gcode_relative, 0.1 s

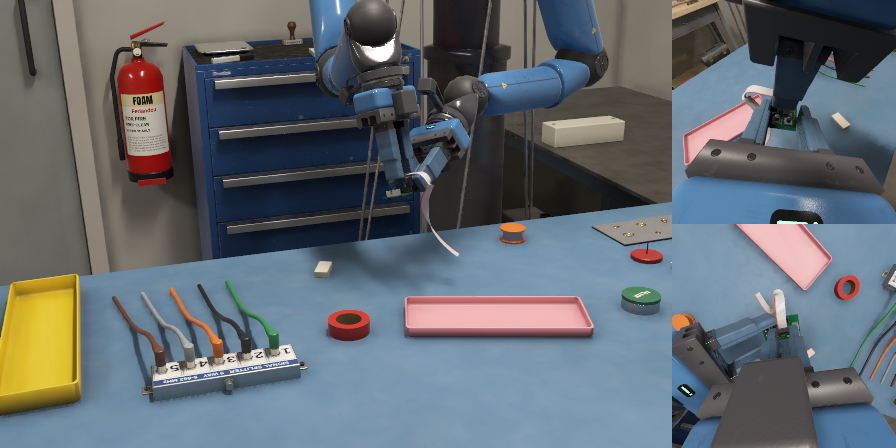R 436 195 178, 12 30 -95, 99 -9 9, 17. L 417 201 155, 91 8 -41, -6 -95 -31, 39. Camera 1435 853 525, -74 -58 -34, -61 79 -3

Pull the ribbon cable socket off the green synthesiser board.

T1 G91 G1 X2.9 Y-0.2 Z8.6 A0.0 B0.0 C0.0 S0.1
T2 G91 G1 X0.9 Y1.8 Z-8.8 A-1.3 B0.3 C0.9 S0.4
